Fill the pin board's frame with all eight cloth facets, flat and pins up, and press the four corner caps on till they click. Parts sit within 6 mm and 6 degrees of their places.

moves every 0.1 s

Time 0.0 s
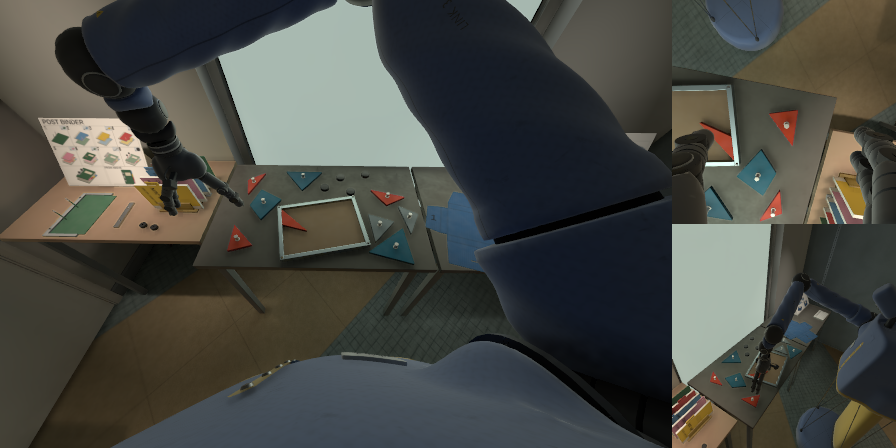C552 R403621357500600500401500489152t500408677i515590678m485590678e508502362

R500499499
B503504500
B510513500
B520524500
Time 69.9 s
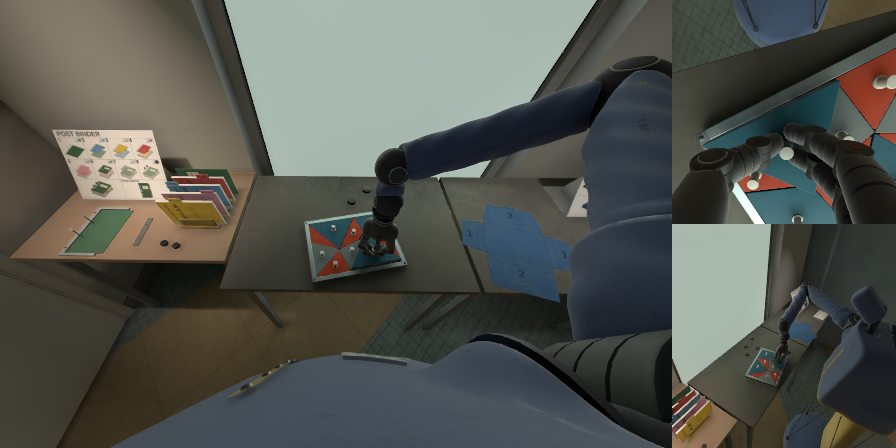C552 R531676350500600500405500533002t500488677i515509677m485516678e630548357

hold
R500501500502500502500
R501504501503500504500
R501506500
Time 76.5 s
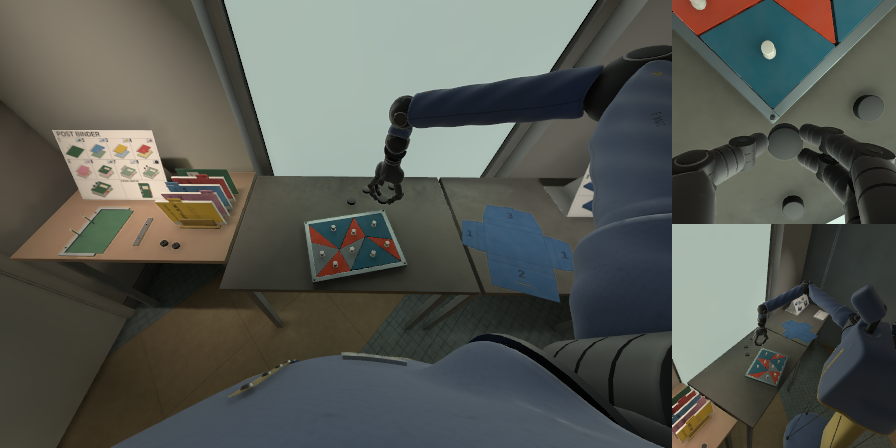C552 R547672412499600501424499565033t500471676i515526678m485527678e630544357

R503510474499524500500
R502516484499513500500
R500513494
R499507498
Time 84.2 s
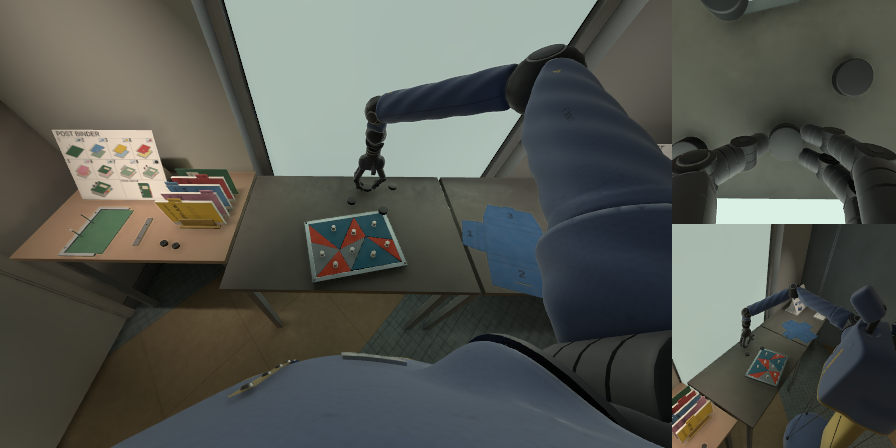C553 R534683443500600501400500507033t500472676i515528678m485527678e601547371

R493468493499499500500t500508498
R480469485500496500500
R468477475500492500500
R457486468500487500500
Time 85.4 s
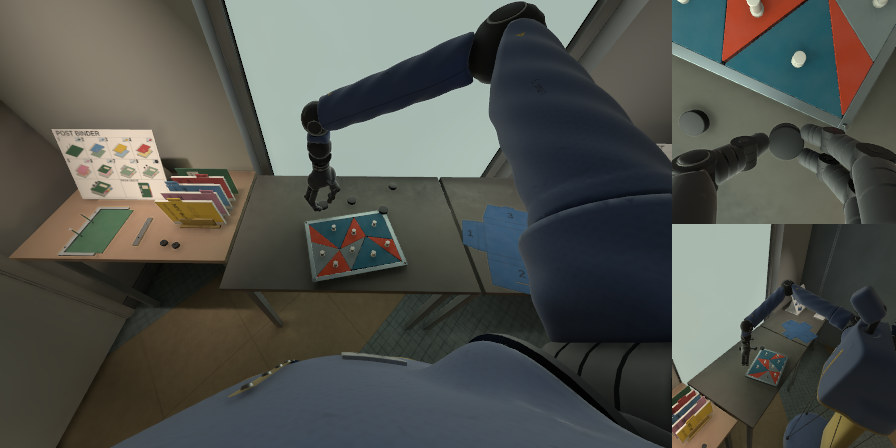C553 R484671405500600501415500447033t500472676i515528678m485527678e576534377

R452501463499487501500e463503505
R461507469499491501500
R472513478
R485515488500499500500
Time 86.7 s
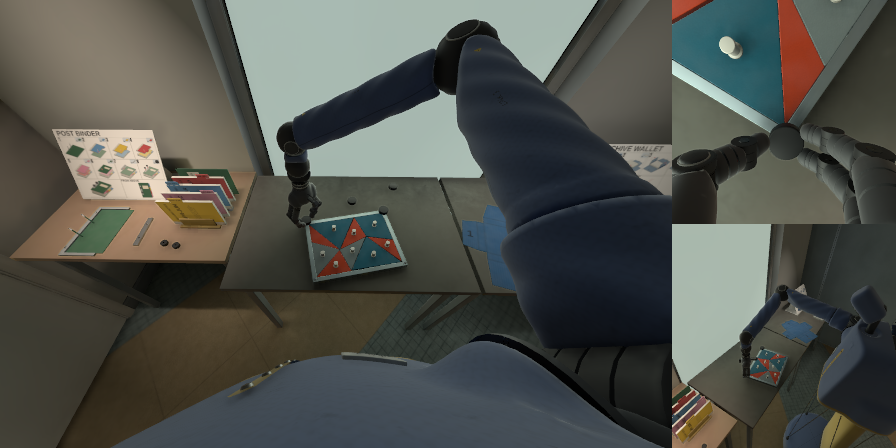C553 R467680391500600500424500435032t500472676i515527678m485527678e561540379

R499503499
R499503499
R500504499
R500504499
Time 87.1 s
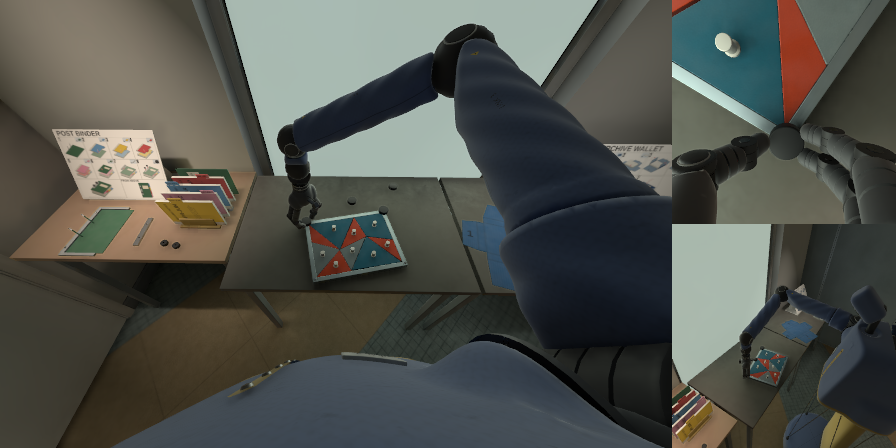C553 R466682391500600500424500435032t500473676i515527678m485527678e561541379

R500504499
R499504499
hold
hold
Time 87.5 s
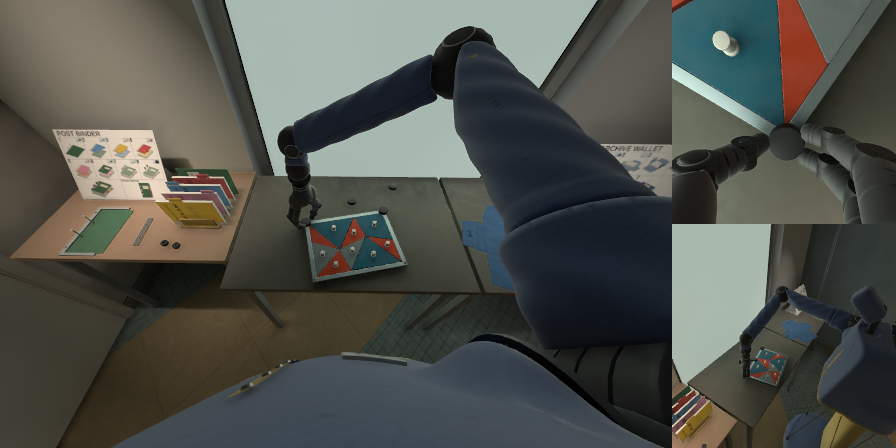C552 R466682391500600500424500435032t500473676i515528678m485527678e560542379

R500503499
hold
hold
R500500499t500505499i500495499m500495499
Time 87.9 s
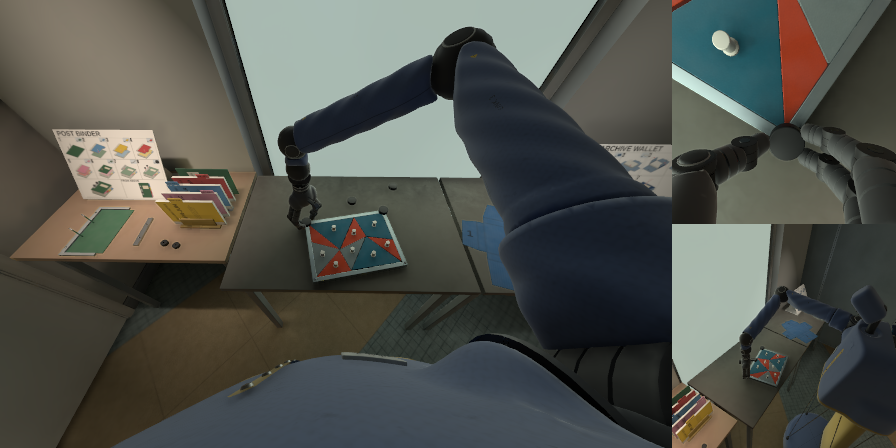C552 R466682391499600500424499435032t500473676i515528678m485527678e560542379

R500498499t500499500i500499500m500499500
Rt500498500i500501500m500501500
Rt500497500i500503500m500503500
Rt500497500i500504500m500504500
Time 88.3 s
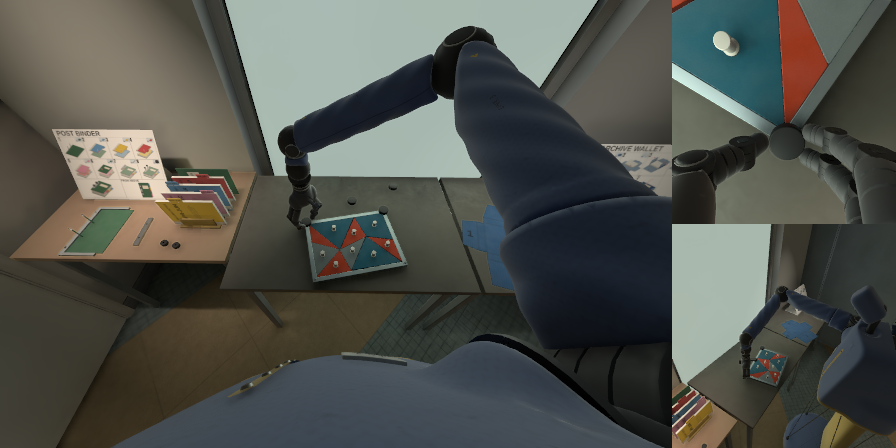C553 R467682391500600500424500435037t500470676i515531678m485530679e561542379

Rt500493500i500507500m500507500
Ri500506500
Rt500495500i500503500
Rm500501499
R499498499i500499500
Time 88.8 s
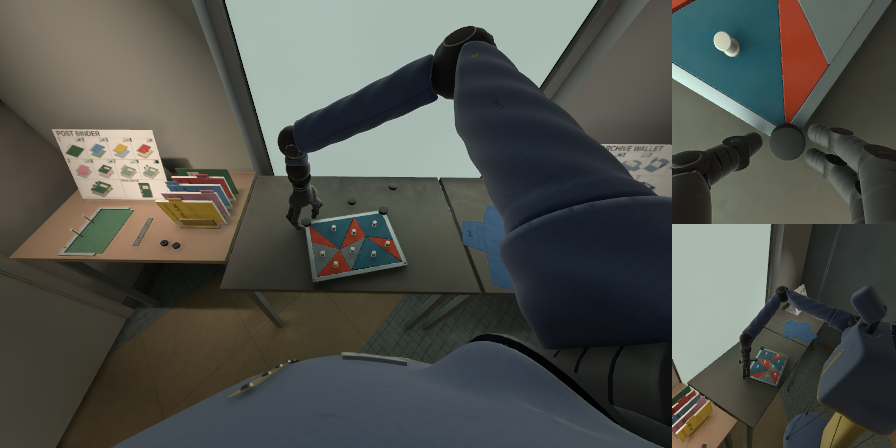C553 R467682391500600500424500435050t500464676i515536678m485536678e561542379

hold
R499497499
R499496499
R499491499
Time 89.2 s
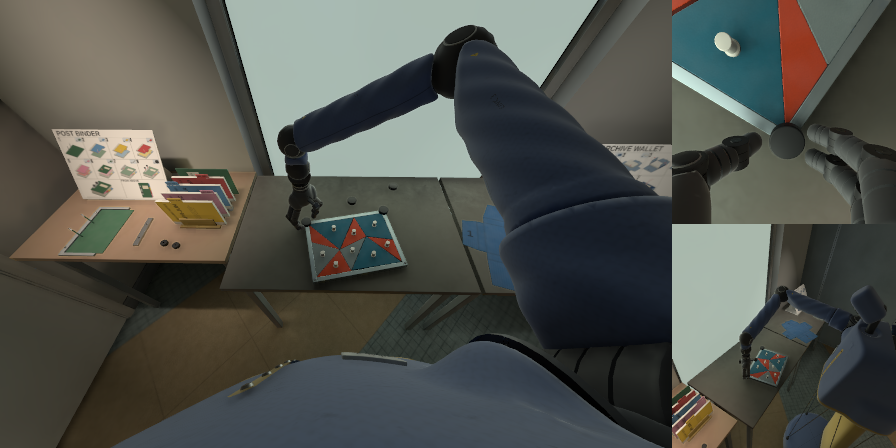C553 R466681391500600500424500435050t500464676i515536678m485536678e561542379

R500485499e502489499
R504477502
R510473507
R523479516500499500500
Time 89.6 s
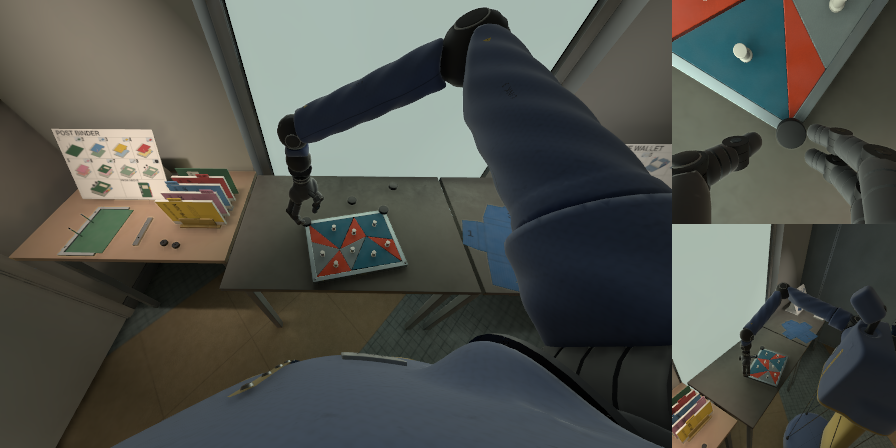C553 R469673393500600500424500435050t500464676i515535678m485536678e564535378

R536487525500498500500
R545495531500497500500e535493495
R550498535500496500500e535494494
R552498536500496500500e533497494
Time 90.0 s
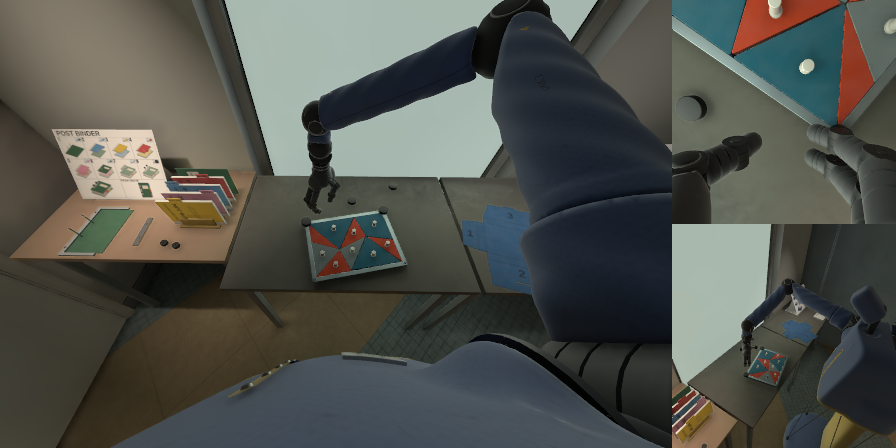C553 R486670405499600500427499432050t500464676i515535678m485536678e578531376

R551499536500496500500e532497493
R549501534500496499500
R546504531500497499500
R537510525
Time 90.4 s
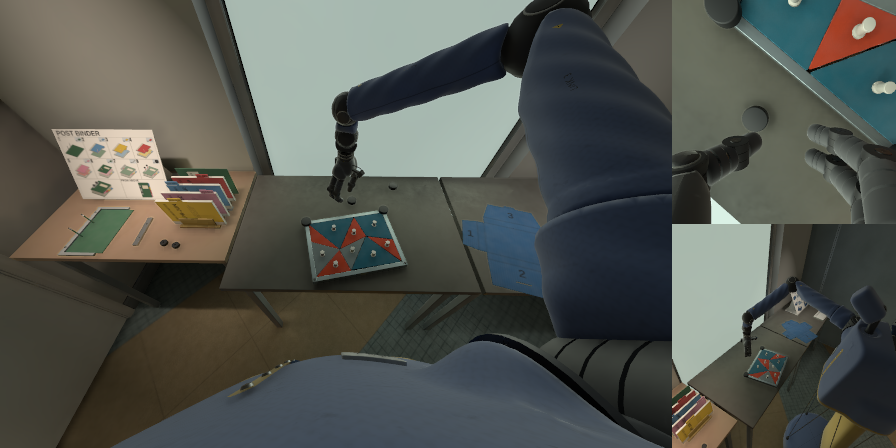C553 R508671420499600499431499428050t500464676i515535678m485536678e590530373

R526518518
R513518509
R504512503
R500505500
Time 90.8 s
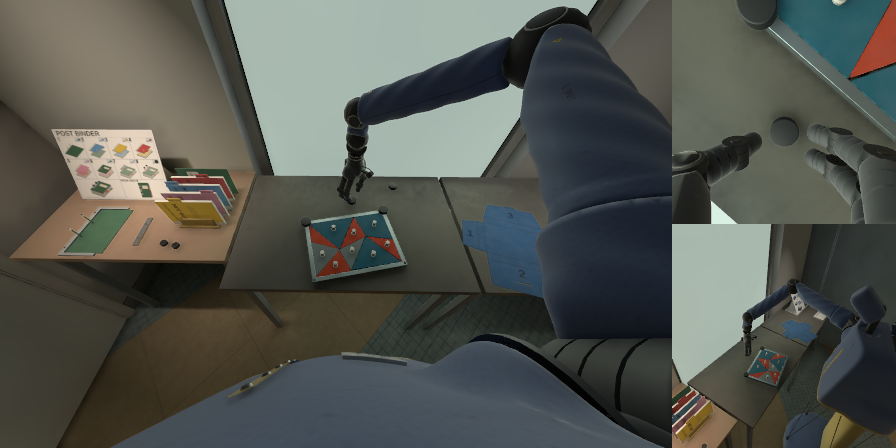C553 R515678426499600499431499428050t500463676i515535678m485536678e593535373

hold
hold
hold
R499503499501499500500
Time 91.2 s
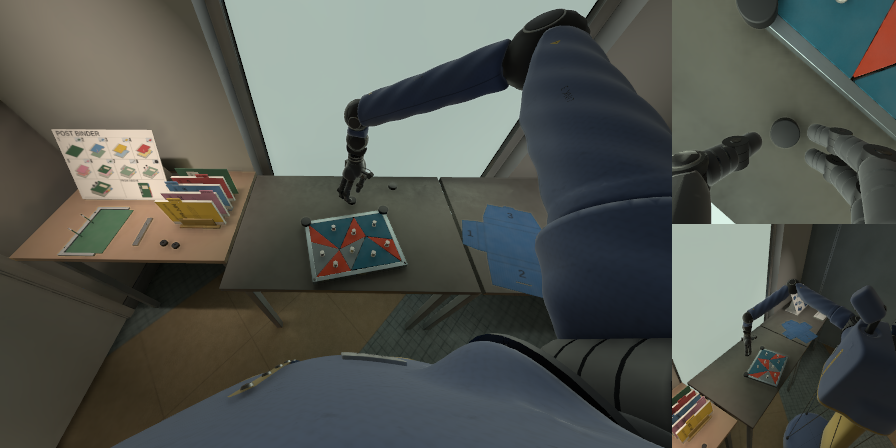C553 R515679426500600499431499428050t500463676i515535678m485536678e593535373

R498508499e495505502
R498514499
R498516499
R500514498
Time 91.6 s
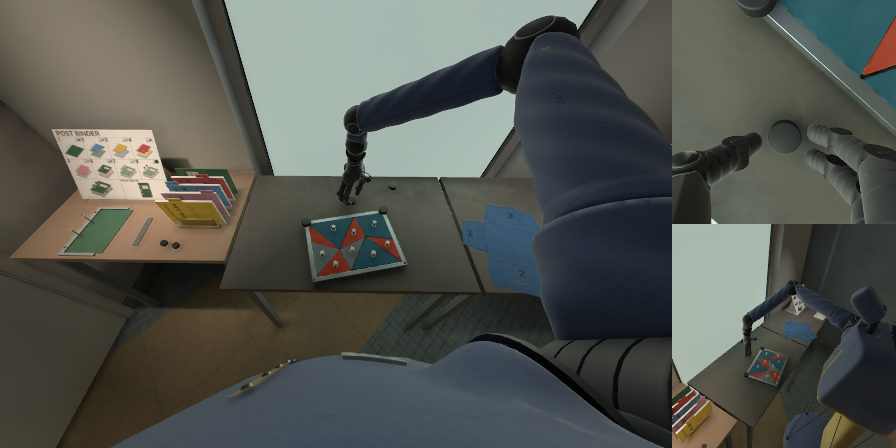C553 R515685426500600500431500427050t500463676i515535678m485536678e591538374

R500508499t500503500i500496500m500497500
R500503499t500504500i500495500m500496500
hold
Rt500504500i500495500m500496500
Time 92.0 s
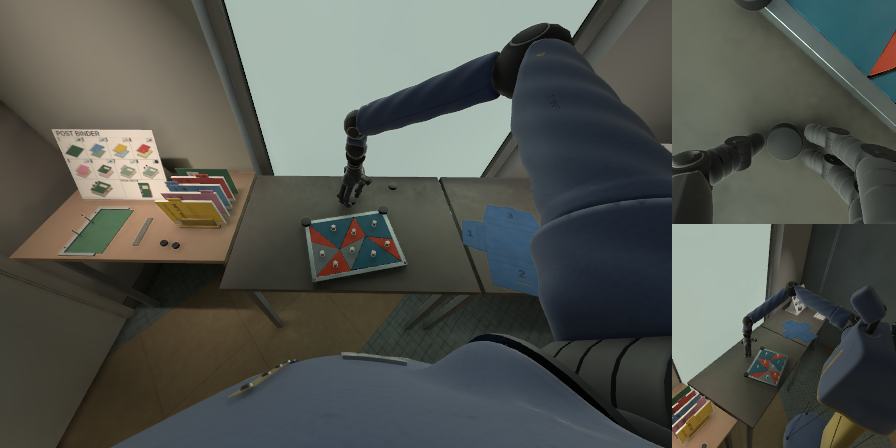C553 R515687426499600500431500427043t500467676i515532678m485532678e591540374

Rt500504500m500496500
Rt500504500i500496500m500496500
Rt500504500i500496500m500496500
Rt500504500i500496500m500496500
Rt500499500i500501500m500496500
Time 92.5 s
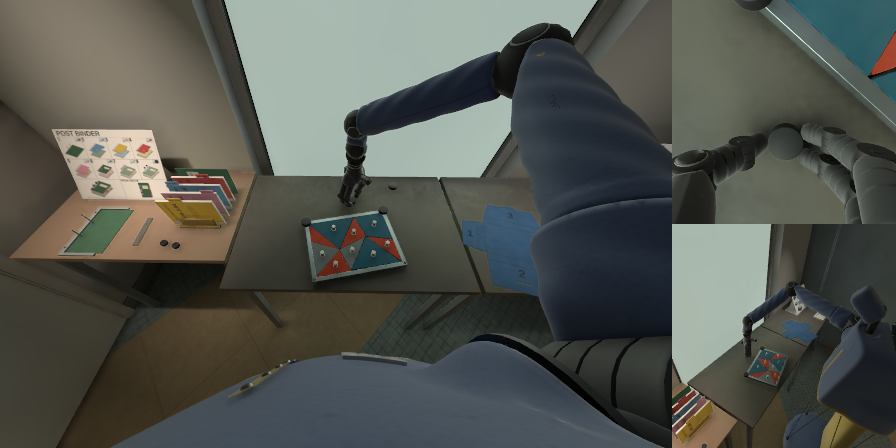C553 R515687426499600500431500427036t500470676i515528678m485528678e591540374

Rt500502500i500499500m500499500
Rt500505498i500497499m500498499
Rt500508498i500494499m500496499
R499499499
R500491499m500495499
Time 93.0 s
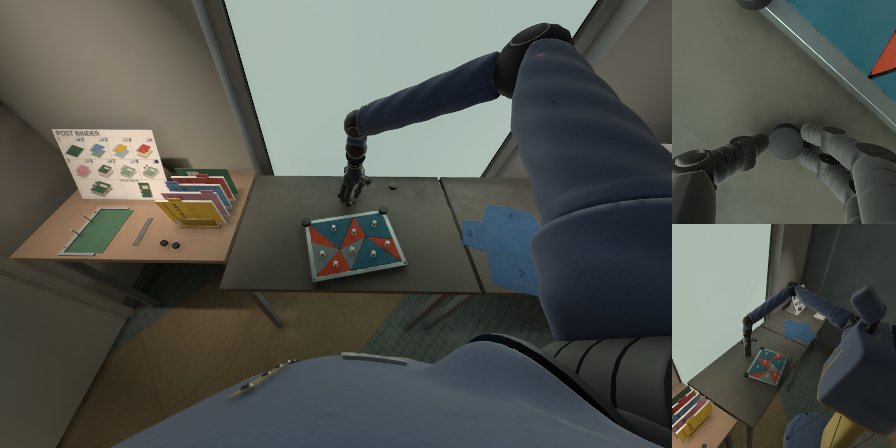C553 R515687426499600500431500427034t500472676i515528678m485528678e591540374

R499481498i500494499
R498471496t500507498
R495467490500498500500e503480497
R489470475500493500500
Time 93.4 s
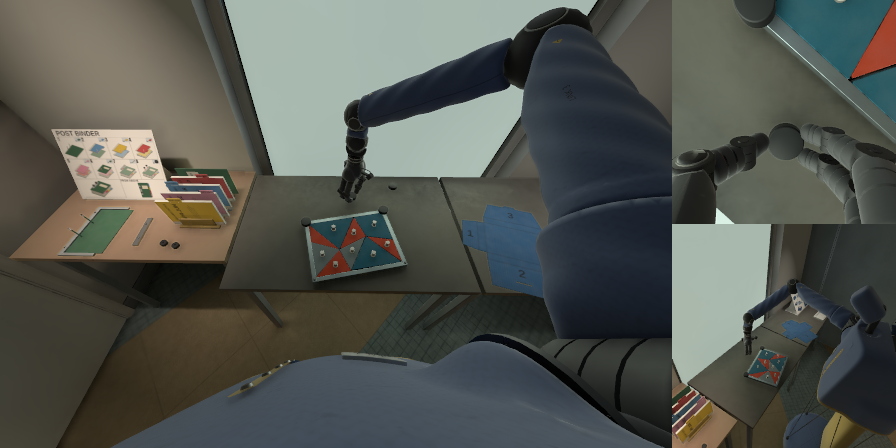C553 R514677424499600500432500427033t500472676i515528678m485527678e593533372

R483477459500487499500
R479488447500480499500
R476494440499475500500e493489500
R475499437499471500500e489489501
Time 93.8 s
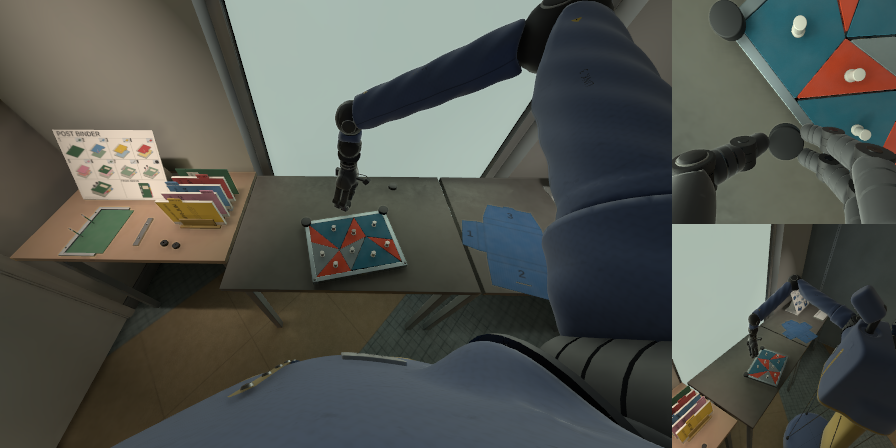C553 R506671404500600501454501411033t500472676i515528678m485527678e593526372

R475499437499469500500e483492503
R475499436499468500500e480494504
R475499436499467500500e478494504
R475500436499466500500e473497505
